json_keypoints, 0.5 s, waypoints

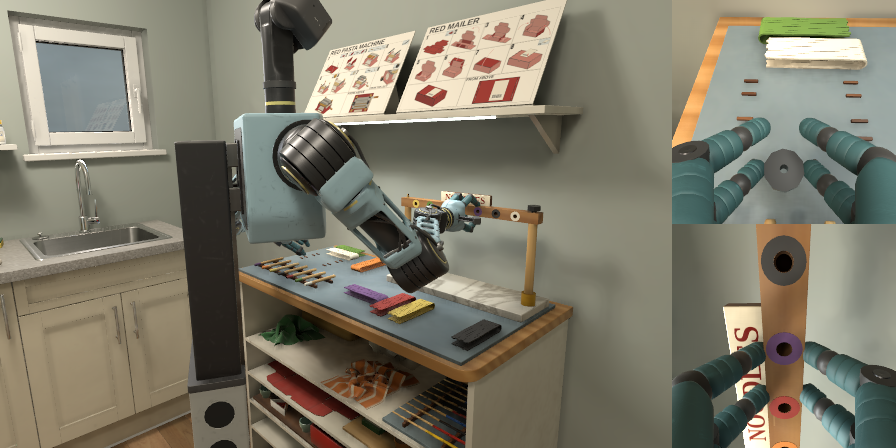R 600 184 1146, 87 50 1, 1 0 -100, 21, tips 19 -18 131, 19 19 131, -19 19 131, -19 -18 130. L 206 688 951, 67 36 -65, 46 -89 -1, 20, tips 19 19 131, 19 -18 131, -19 -22 131, -19 23 132. Base. Camera -85 -911 1368, 25 95 -20, 96 -26 -2
{"right": {"points": [495.9, 124.0, 1144.8, 599.5, 183.9, 1166.5, 600.0, 184.1, 1125.8], "thumb": [18.6, -18.0, 130.9], "index": [18.6, 18.9, 130.7], "middle": [-18.6, 18.8, 130.6], "ring": [-18.6, -18.1, 130.3]}, "left": {"points": [126.2, 645.1, 1029.1, 215.5, 670.0, 950.3, 197.1, 705.5, 950.9], "thumb": [18.6, 18.6, 130.8], "index": [18.6, -17.6, 130.5], "middle": [-18.6, -22.2, 131.5], "ring": [-18.6, 22.6, 131.8]}, "base": [0.0, 0.0, 0.000]}

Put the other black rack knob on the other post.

{"right": {"points": [496.1, 124.1, 1141.7, 599.8, 184.4, 1155.5, 600.0, 184.3, 1129.5], "thumb": [18.6, 12.3, 115.6], "index": [18.6, -25.7, 98.8], "middle": [-17.6, -25.3, 99.6], "ring": [-18.6, 28.0, 91.3]}, "left": {"points": [230.3, 562.3, 1120.7, 308.5, 592.7, 1032.3, 288.7, 629.2, 1037.3], "thumb": [18.6, 18.8, 130.4], "index": [18.6, -19.5, 130.7], "middle": [-18.6, -15.3, 130.9], "ring": [-18.6, 14.1, 130.2]}, "base": [0.0, -0.1, 0.000]}
